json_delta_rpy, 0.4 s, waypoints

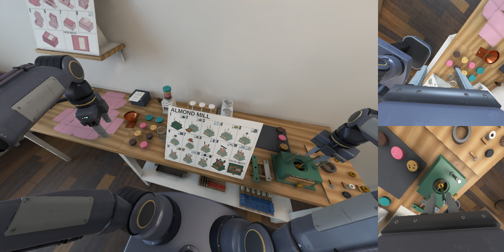R 417 -439 158, 0 0 -100, -71 -70 0, 26. L 272 408 281, 0 -1 -100, 87 50 -1, 70. Base. Camera 46 19 658, 63 16 -76, 24 -97 0

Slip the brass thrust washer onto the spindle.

{"right": {"position": {"x": 0.3, "y": -0.6, "z": 43.3}, "rotation": {"roll": 0.0, "pitch": 0.1, "yaw": -0.5}}, "left": {"position": {"x": 0.1, "y": 0.0, "z": -0.1}, "rotation": {"roll": -0.1, "pitch": 0.0, "yaw": 0.0}}}
